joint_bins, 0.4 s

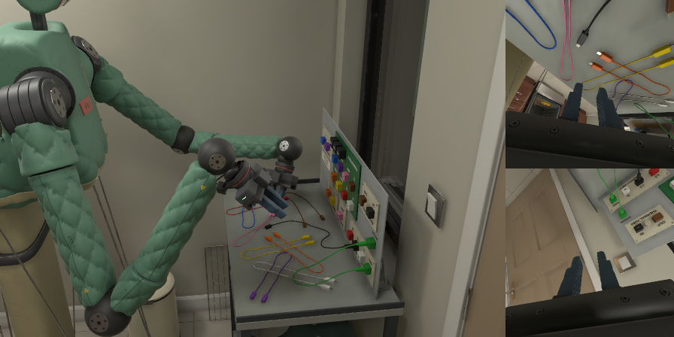R joints 12 19 11 135 17 -101 26, 666 -400 368, 72 -7 -69, 29 93 21, 24. L joints 36 26 -45 92 76 -99 -84, 709 59 110, -35 -42 -84, 76 -65 1, 23. Torso joints 914. Base. Camera 501 -1434 983, 8 90 -44, 99 -10 -2

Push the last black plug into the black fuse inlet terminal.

128 128 128 128 128 128 128 57 142 133 101 105 135 122 68 54 128 128 128 128
